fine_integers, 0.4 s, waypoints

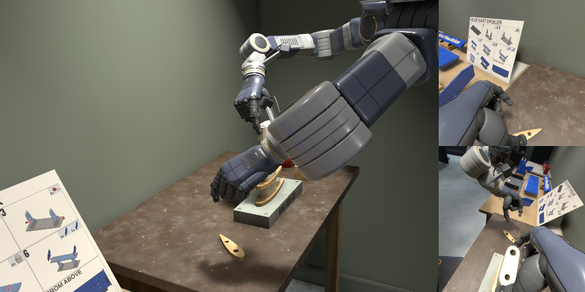R 376 -100 236, -34 13 -93, 35 94 0, 46, tips 15 4 124, 15 87 125, 7 44 66, -10 40 59, -20 39 54. L 423 135 147, 32 -39 -86, -78 -63 0, 37, tips 15 -11 124, 15 -82 125, 7 -43 74, -10 -40 66, -21 -39 60. Base. Camera 242 918 509, 24 -92 -30, -97 -23 -6
37636,-10050,23599,-4908,-27287,-991,4647,1515,368,12433,1504,8669,12530,665,4363,6623,-968,4050,5926,-2038,3855,5436,42332,13477,14732,25605,-12178,6927,3700,1475,-1085,12434,1469,-8247,12517,656,-4324,7408,-969,-3990,6563,-2125,-3908,5964,0,0,0

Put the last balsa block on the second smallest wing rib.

37588,-10024,22672,-5178,-27331,-954,3143,1606,2263,12361,1640,6818,12372,663,4363,6673,-958,3990,5965,-2013,3886,5435,42342,13478,14728,25608,-12178,6923,3713,1446,-1079,12429,1471,-8262,12518,657,-4325,7418,-974,-3989,6573,-2101,-3911,5971,-13,-2,1
